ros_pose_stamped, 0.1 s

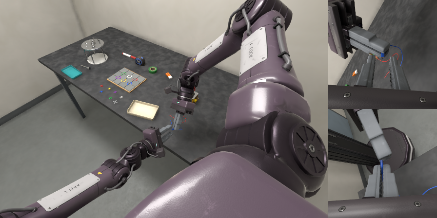R 341 -397 141, -25 68 -69, 83 -22 -52, 3. L 352 -365 139, 0 -97 -26, -48 23 -85, 22. Camera 108 -62 737, 44 -48 -76, -74 -67 0
right_pose: {position: {x: 0.3413, y: -0.3973, z: 0.1413}, orientation: {x: -0.776, y: -0.493, z: -0.081, w: 0.385}}
right_gripper: {position: 0.0029}
left_pose: {position: {x: 0.3520, y: -0.3649, z: 0.1394}, orientation: {x: 0.194, y: -0.769, z: 0.590, w: 0.150}}
left_gripper: {position: 0.0217}

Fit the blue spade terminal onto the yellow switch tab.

right_pose: {position: {x: 0.3403, y: -0.4054, z: 0.1404}, orientation: {x: -0.786, y: -0.483, z: -0.086, w: 0.377}}
right_gripper: {position: 0.0000}
left_pose: {position: {x: 0.3523, y: -0.3524, z: 0.1439}, orientation: {x: 0.194, y: -0.769, z: 0.590, w: 0.150}}
